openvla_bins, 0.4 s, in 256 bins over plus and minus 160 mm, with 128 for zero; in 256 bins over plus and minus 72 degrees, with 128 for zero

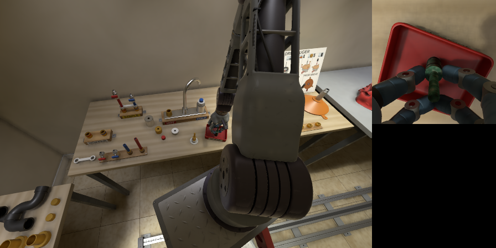R 177 28 818, 0 59 80, -98 15 -11, 16, tips 19 -16 147, 18 16 147, -18 7 143, -18 -6 144. Base. Head -28 54. Camera 721, 0 -59 -81

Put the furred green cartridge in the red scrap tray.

128 128 128 128 127 127 39 128 126 128 128 131 128 128 131 128 128 125 128 128 128 128 128 128
